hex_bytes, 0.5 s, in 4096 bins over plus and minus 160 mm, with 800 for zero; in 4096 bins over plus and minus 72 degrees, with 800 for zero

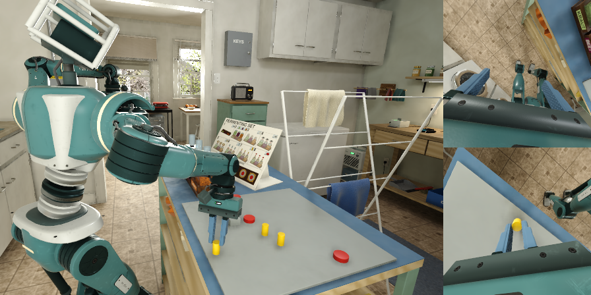R 1 420 607, -7 98 -19, -95 -1 32, 20. L -493 182 1179, 0 100 0, 87 0 -49, 110. Base. Camera 469, 1 25 97, 100 -3 0

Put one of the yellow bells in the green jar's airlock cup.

6D37D66E780A8027B4FFF800800800800800800000800800800
